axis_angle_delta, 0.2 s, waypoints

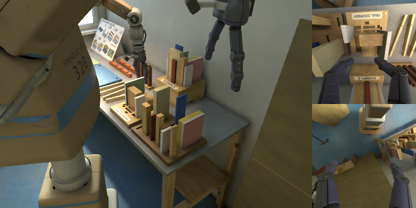R 391 -122 576, 0 0 -100, 0 100 0, 126, tips 0 -74 146, 0 74 147. L 292 588 214, 9 2 -100, -48 88 -2, 50, tips 0 34 146, 0 -33 146. Base. Camera 185 -550 779, 14 83 -55, 99 -15 1

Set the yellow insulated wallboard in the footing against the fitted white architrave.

right position: 0.1 0.0 0.0
left position: 3.4 -5.4 1.2; rotation: -0.08 1.00 0.06 0.5; gripper: 5.0; thumb: 0.0 0.0 0.0; index: 0.0 0.0 0.0
base: 0.0 0.0 0.0
